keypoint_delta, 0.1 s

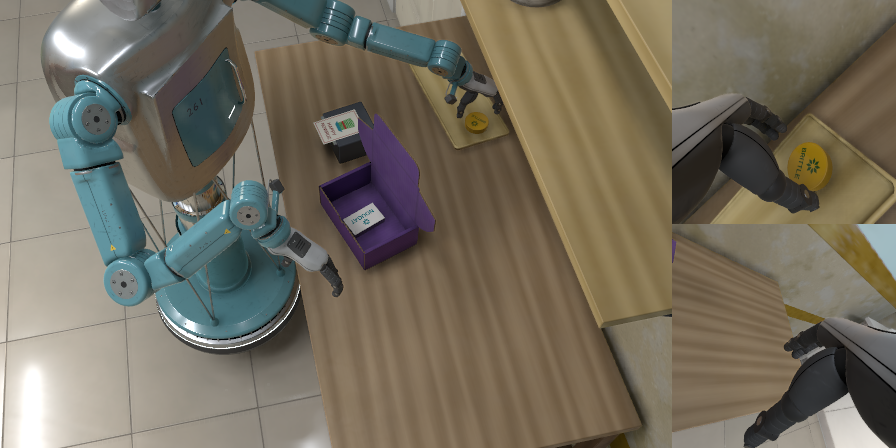R -91 1278 680, 0 100 0, 87 0 -48, 96, tips 15 -12 123, 21 106 124, 4 106 125. L 318 1481 1258, 0 100 0, -99 0 -16, 81, tips 15 2 125, 21 -95 126, 4 -95 126. Base. Camera 1543, -3 85 53, 100 3 0

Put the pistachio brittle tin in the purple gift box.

L500516499505500500496500498t500498500i500503500m500503500 B500500500
